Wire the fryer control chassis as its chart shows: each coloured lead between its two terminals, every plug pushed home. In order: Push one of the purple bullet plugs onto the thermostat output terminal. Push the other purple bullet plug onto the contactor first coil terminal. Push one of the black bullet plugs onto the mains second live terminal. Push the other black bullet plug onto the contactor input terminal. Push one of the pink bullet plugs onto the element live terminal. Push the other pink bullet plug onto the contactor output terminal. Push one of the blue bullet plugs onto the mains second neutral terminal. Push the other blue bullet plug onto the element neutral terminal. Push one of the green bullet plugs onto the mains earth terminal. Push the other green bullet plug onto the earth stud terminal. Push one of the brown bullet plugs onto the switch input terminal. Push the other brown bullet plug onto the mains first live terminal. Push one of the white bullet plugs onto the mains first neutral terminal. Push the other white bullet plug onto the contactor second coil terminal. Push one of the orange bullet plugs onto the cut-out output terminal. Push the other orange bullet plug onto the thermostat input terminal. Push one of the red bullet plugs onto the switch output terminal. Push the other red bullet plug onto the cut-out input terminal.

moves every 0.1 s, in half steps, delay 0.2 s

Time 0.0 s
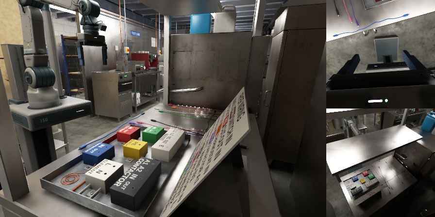C517 R421510460499600500445500416110e341431490

hold
R500504500
R500514500e500514500
R500530500e500532500
R500542500e500544500
R500552500e501544498
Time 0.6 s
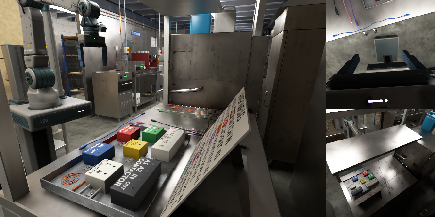C517 R421513460499600500445500416110e341434490

R500552500e503542499
R500544500e500542500
R498542499e500542500
R500542500e500542500
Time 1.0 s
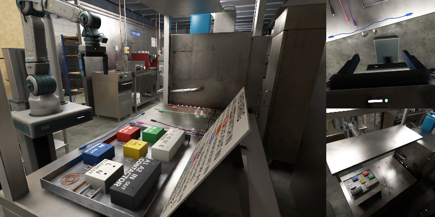C517 R422524460499600500445500416110e341443490

R500540500e500542500
R500540500e500542500
R500542500e500542500
R500542500e500542500
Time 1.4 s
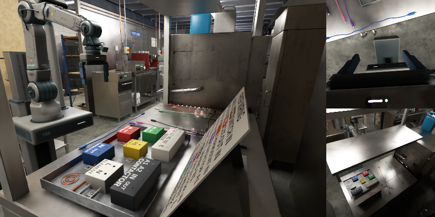C517 R421533460499600500445500416110e341452490

R500538500e499542502
R500526500e496542503
R500514500
R500504500
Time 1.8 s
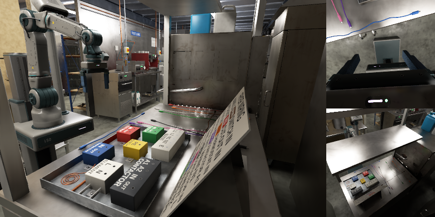C517 R422541460499600500445500416110e341461490

hold
hold
hold
hold
B499500504
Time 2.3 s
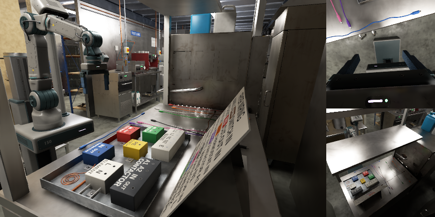C517 R421541460499600500445500416110e341462490

B497500513
B494500526
R499500502 B491500538
B488499548
R499500502 B486499557
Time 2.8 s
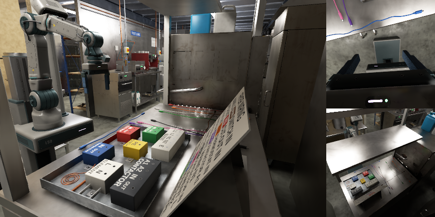C517 R422541465499600501449500414110e340462492

B484499564
B483499570
R500500500 B482499576
B481498580
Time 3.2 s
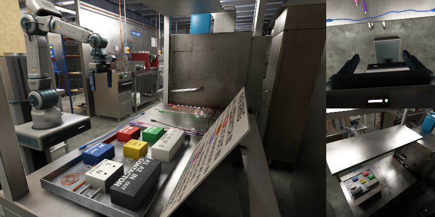C517 R421541486499600500465500406110e335462498

B480498581
R499500502 B480498580
B481498578
R500500500 B482498575
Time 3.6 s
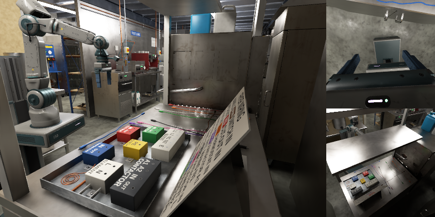C517 R412541516499600500491500400110e327462505

B483499570
B484499563
R501500498 B486499556
B489499547
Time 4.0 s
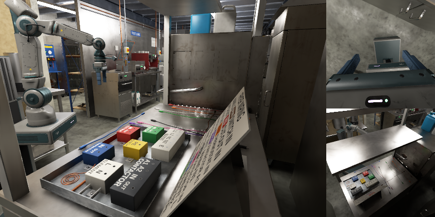C517 R400541538499600500512500401110e320462509

B491499536
B494499525
R501500498 B496500514
R504500497 B502500508
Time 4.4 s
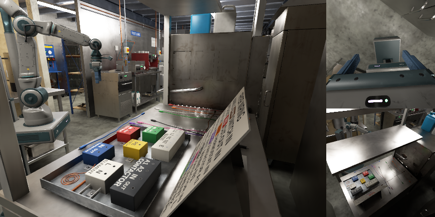C517 R392541548499600500522500403110e315462510

B512500513
B526500528
R501502503 B539501545
B550502559
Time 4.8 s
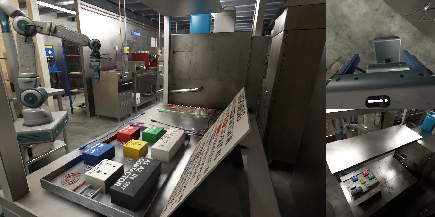C517 R395541552499600500527500404110e319462512

B558503567
B562504570
R501500503 B562504570
B557504564
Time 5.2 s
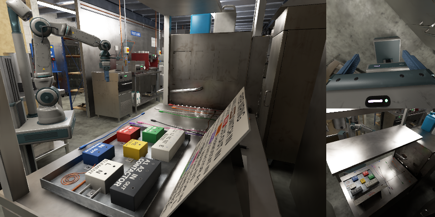C517 R405541573499600500541500409110e339462523

B550503555
B539502543
R499500497 B526502528
B512501513
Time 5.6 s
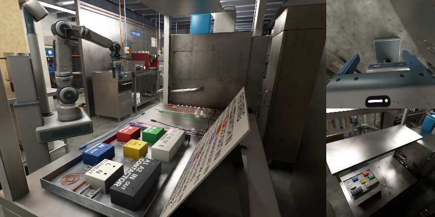C517 R414541601499600499557500418110e356462537

R500498496 B504501497
B503501485
B506501475
B510501467
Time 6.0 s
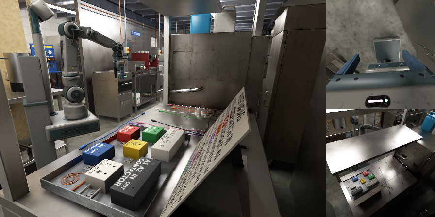C517 R416541603499600499559500419110e359462539

B513501458
B515500450
R503500499 B518500441
B520500434
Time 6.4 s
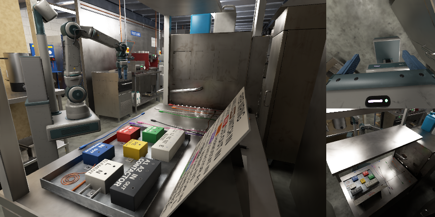C517 R426541599499600499551500414110e365462540

B522499428
B524499421
B525499417
B526498413
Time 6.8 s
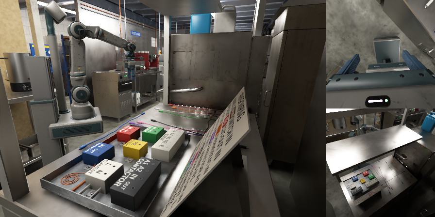C517 R448541584499600500531500405110e375462541

R499500497 B526498410
B527498410
B527498412
B526498413
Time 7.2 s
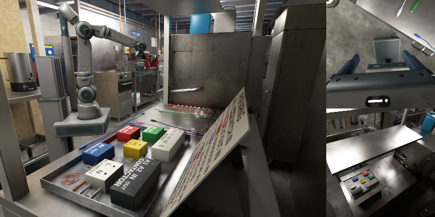C517 R467541566499600500510500401110e387462538

B525498415
B524498419
B523498425
B522498432
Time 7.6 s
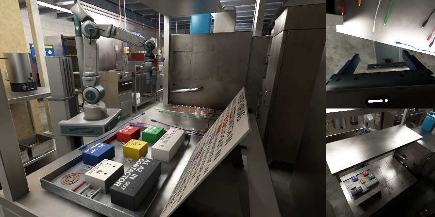C517 R482541540499600500486500401110e398462533

B519498439
B517499447
R499500502 B514499456
B511499466
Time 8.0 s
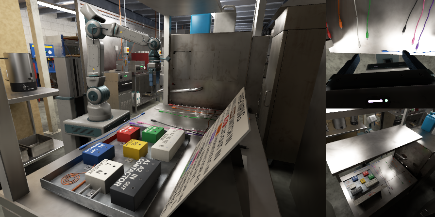C517 R490541518499600500467500405110e405462527

B508499474
R499498502 B505499485
hold
hold
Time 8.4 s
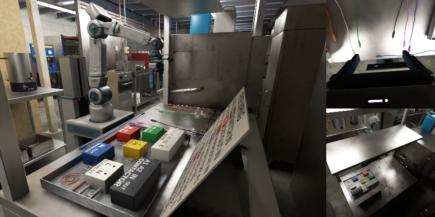C517 R492541507499600500459500409110e408462524

R499500502
hold
hold
hold
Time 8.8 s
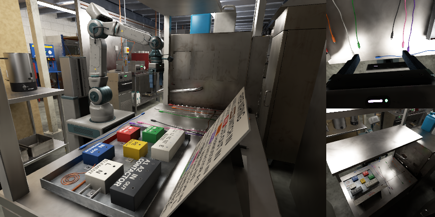C517 R492541507499600500458500409110e408462524

hold
R504488495499512497500 B500500500
R512478488498524495500
R522480482497534492500
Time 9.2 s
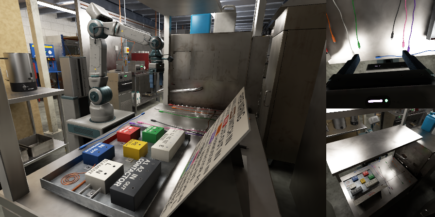C517 R492540506500600500456500410110e408462525

R529492476498536490500
R533500474498538490500
R532502471498538490500
R533506469499538488500
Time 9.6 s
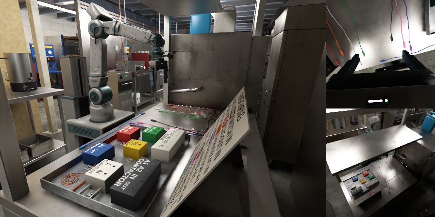C517 R499538501506600497431502427110e410462524

R535510470501536489500
R536510471501536489500
R536512471502536487500
R534514472502538487500
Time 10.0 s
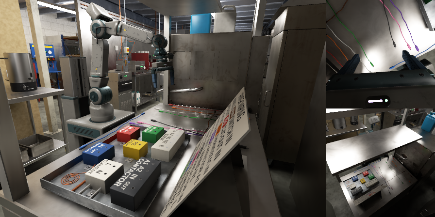C517 R505540495512599495416507446110e415463521

R535514470502538487460
R537514469503536488460
R537514469504536487460
R537516469504536487460
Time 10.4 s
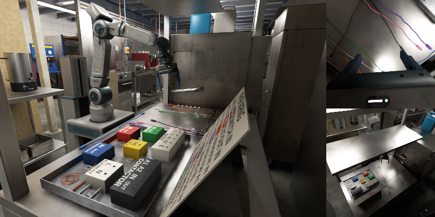C517 R513543489519598492406516471070e420464519

R536516471504536487470
R537518469504536487500
R538516467506536487500
R540516468507536486500
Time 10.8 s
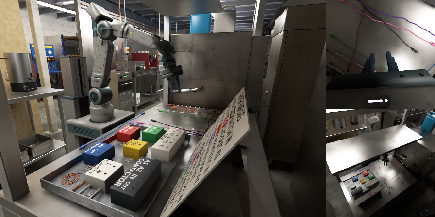C517 R521546482525596489403525498028e425465516

R540518468507536486500
R540516468507534486500
R541516466509534486500
R541516466510534485500
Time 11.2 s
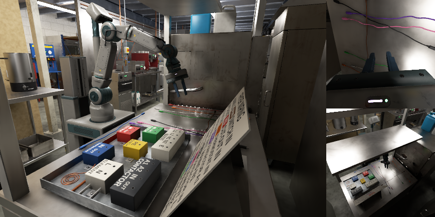C517 R530550475532594486410535527028e432467513

R539516466510534485500
R538516467510534485500
R541516466510534485500
R540516468510534485500
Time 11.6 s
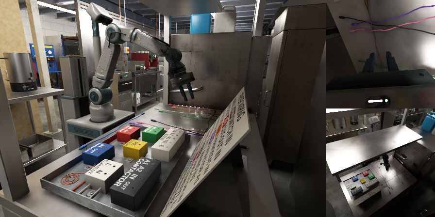C517 R537553468538591485422540549028e439470510

R538514467512534484500
R537514469512534484500
R538512467512532484500
R539514470513532482500
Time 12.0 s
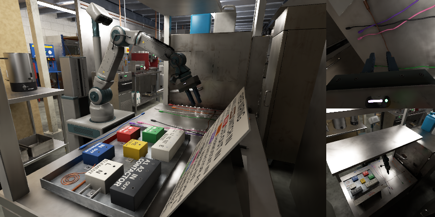C517 R546557461543588482442543570028e445474508

R537514469513532482500
R535514470515532483500
R535514470515532483500
R535514468515532483500
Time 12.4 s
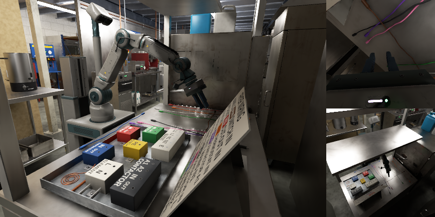C517 R555560454550584479469540587028e452478505

R537514469515530483500
R536516471518530482500
R535518470518530482500
R536518471518530482500
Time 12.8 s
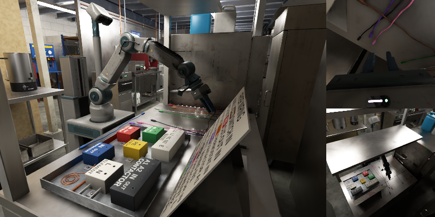C517 R561563448555581477492532594028e458483503

R536520471518528482500
R537522469518528482500
R537522469519528480500
R540526473519528480500
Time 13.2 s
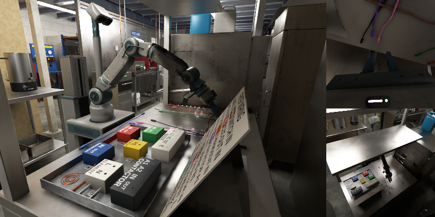C517 R569568442560576475516519597028e464489499

R537530474518526482500
R528530478516520486500
R520524487512514488500
R510512494505508494500
